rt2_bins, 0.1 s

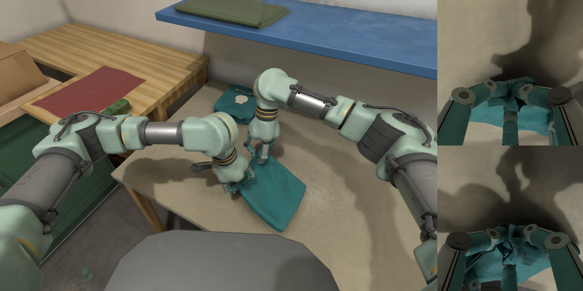R 520 -108 64, -22 0 -98, -39 -91 9, 7, tips 0 -11 145, 10 5 145, -11 5 146. L 421 -36 65, 10 -26 -96, 84 53 -6, 5, tips 0 10 144, 9 -5 144, -10 -5 145. Base. Head 3 49. Camera 105 3 593, 66 3 -75, 5 -100 0

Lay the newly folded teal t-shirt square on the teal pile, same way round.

0 128 128 129 128 128 128 255 128 128 128 128 128 128 128 128 128 128 128 129 128 128 128 255 128 128 128 128 128 128 128 128 128 128 128 128 128 128
